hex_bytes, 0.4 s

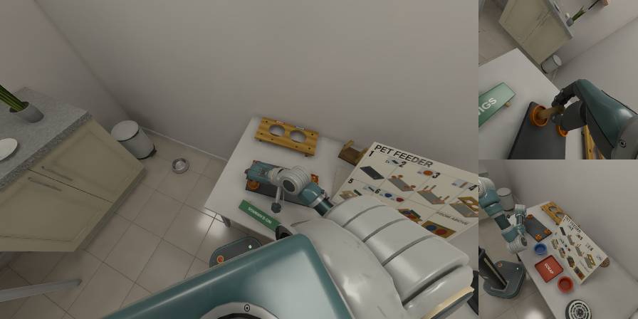R 63 635 274, -4 96 26, -91 -14 39, 12, tips 15 33 124, 24 58 125, 6 62 125, -10 43 56, -22 42 51. Base. Camera 725, 0 86 50, 100 0 0

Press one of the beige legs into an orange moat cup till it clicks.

801800817800800800CEA7E96C38618178BF83A8058BB83B800800800800800800800800800
